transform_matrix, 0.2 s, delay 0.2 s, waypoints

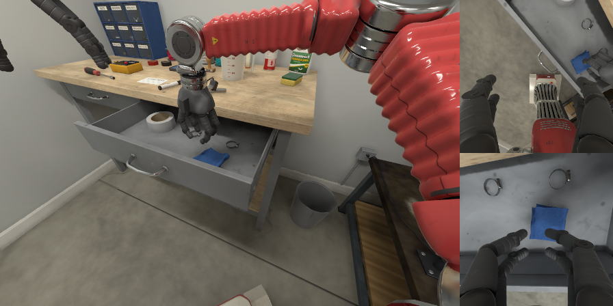R 591 -87 861, 11 2 -99, -76 -65 -9, 27, tips 18 -22 147, 18 22 147, -18 22 147, -18 -22 147. L 582 145 1072, 0 0 -100, 0 -100 0, 126, tips 18 74 147, 18 -74 147, -18 -74 147, -18 74 147. Camera 186 -30 1131, 70 -27 -66, -36 -93 0
right matrix: 0.643 -0.758 0.109 0.591 -0.764 -0.645 0.016 -0.087 0.058 -0.094 -0.994 0.861; gripper: 0.027; thumb: 0.018 -0.022 0.147; index: 0.018 0.022 0.147; middle: -0.018 0.022 0.147; ring: -0.018 -0.022 0.147
left matrix: 1.000 0.000 -0.001 0.582 0.000 -1.000 0.000 0.145 -0.001 0.000 -1.000 1.072; gripper: 0.126; thumb: 0.018 0.074 0.147; index: 0.018 -0.074 0.147; middle: -0.018 -0.074 0.147; ring: -0.018 0.074 0.147

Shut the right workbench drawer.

right matrix: 0.685 -0.728 0.034 0.573 -0.728 -0.685 0.007 -0.087 0.019 -0.029 -0.999 0.892; middle: -0.018 0.023 0.147
left matrix: 1.000 0.000 -0.001 0.583 0.000 -1.000 0.000 0.145 -0.001 0.000 -1.000 1.072
